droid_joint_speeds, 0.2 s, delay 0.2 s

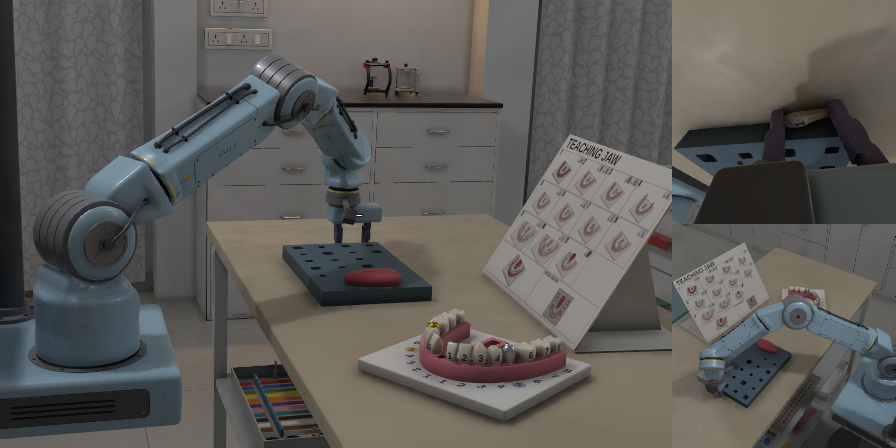R joints -26 58 27 69 -45 70 -58, 555 411 13, -1 0 -100, 100 8 -1, 45. Torso joints 523. Base. Camera 41 -1372 494, 26 94 -23, 96 -26 3

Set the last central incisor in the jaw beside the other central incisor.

[0.00, -0.05, 0.00, -0.01, 0.00, 0.06, -0.04, 0.46, 0.000, 0.000, 0.000, 0.00]
